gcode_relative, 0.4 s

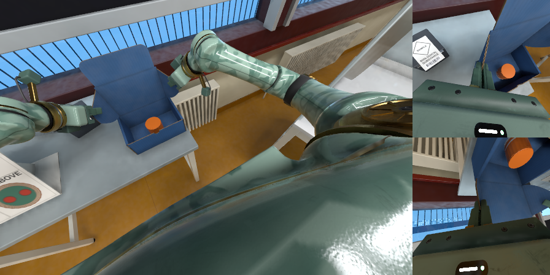R 546 -139 1041, 60 39 -70, -55 84 0, 2. L 543 127 1042, 59 -40 -70, -56 -83 0, 2. Base. Camera 112 -33 1387, 42 -25 -87, -50 -86 0

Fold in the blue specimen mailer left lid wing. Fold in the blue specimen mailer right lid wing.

T1 G91 G1 X-6.9 Y14.8 Z-0.1 A0.1 B0.0 C-14.7 S0.0
T2 G91 G1 X-6.5 Y-14.4 Z0.2 A0.0 B-0.1 C14.5 S0.0
